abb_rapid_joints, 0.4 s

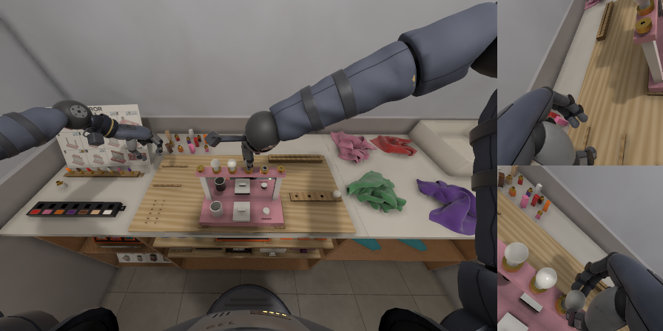R joints 126 14 -124 115 71 -55 102, 493 -1 1070, 0 1 -100, 99 12 0, 22, tips 15 28 124, 23 65 125, 6 65 125, -10 43 56, -22 42 51. L joints 106 68 -115 88 121 -50 -43, 563 356 1035, 1 0 -100, -64 77 0, 35, tips 16 -22 124, 23 -72 125, 6 -72 125, -10 -40 66, -21 -39 59. Torso joints 746. Base. Head 0 48. Camera 129 -1 1456, 67 0 -74, 0 -100 0
T_ROB_R: MoveAbsJ [126.2,13.8,-124.4,115.4,71.2,-55.3,102.0], vmax, fine, tool0;
T_ROB_R: g_MoveTo 22.2;
T_ROB_R: Set_thumb [15.2,27.7,123.7];
T_ROB_R: Set_index [23.4,65.2,124.8];
T_ROB_R: Set_middle [6.0,64.6,124.9];
T_ROB_R: Set_ring [-10.5,42.6,55.5];
T_ROB_R: Set_little [-22.1,41.8,50.7];
T_ROB_L: MoveAbsJ [106.2,67.5,-114.9,87.6,120.9,-50.2,-42.8], vmax, fine, tool0;
T_ROB_L: g_MoveTo 35.3;
T_ROB_L: Set_thumb [15.6,-21.8,124.1];
T_ROB_L: Set_index [23.5,-72.2,125.4];
T_ROB_L: Set_middle [6.1,-71.9,125.2];
T_ROB_L: Set_ring [-9.6,-40.3,65.7];
T_ROB_L: Set_little [-21.1,-39.0,59.4];
Set_torso [746.1];
Set_base [0.0,0.0,0.0];
Set_head [0.0,48.0];

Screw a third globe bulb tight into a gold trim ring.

T_ROB_R: MoveAbsJ [118.4,3.7,-115.4,102.7,85.4,-87.0,132.8], vmax, fine, tool0;
T_ROB_R: g_MoveTo 6.8;
T_ROB_R: Set_thumb [16.6,41.8,120.7];
T_ROB_R: Set_index [22.5,59.0,123.2];
T_ROB_R: Set_middle [6.0,58.0,122.0];
T_ROB_R: Set_ring [-10.7,42.9,55.2];
T_ROB_R: Set_little [-21.5,41.4,51.2];
T_ROB_L: MoveAbsJ [106.3,67.6,-114.9,87.7,120.9,-50.3,-42.7], vmax, fine, tool0;
T_ROB_L: g_MoveTo 35.2;
T_ROB_L: Set_thumb [15.5,-22.2,124.1];
T_ROB_L: Set_index [23.4,-72.2,125.3];
T_ROB_L: Set_middle [6.1,-71.2,125.2];
T_ROB_L: Set_ring [-9.7,-40.2,65.1];
T_ROB_L: Set_little [-21.4,-39.5,59.0];
Set_torso [744.9];
